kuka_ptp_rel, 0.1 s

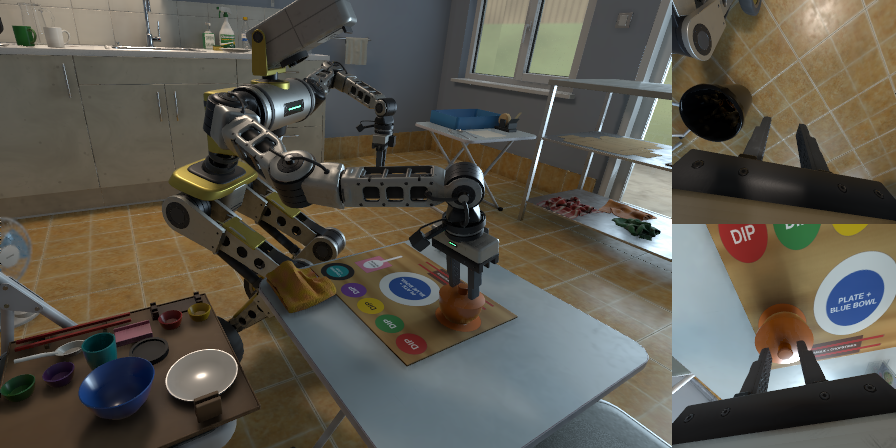R joints 73 33 -53 45 71 -89 -46, 618 -326 607, 15 18 -97, -78 62 0, 36. L joints 47 105 -62 131 89 -73 29, 265 399 597, 0 0 -100, 0 100 0, 36. Torso joints 87. Base. Camera 605 -1009 1012, -31 86 -41, 93 35 4

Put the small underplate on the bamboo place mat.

R: PTP_REL {A1 0.30, A2 0.38, A3 0.19, A4 0.83, A5 0.08, A6 -0.76, A7 0.45}
L: PTP_REL {A1 0.00, A2 -0.04, A3 0.04, A4 0.00, A5 -0.01, A6 -0.07, A7 0.04}
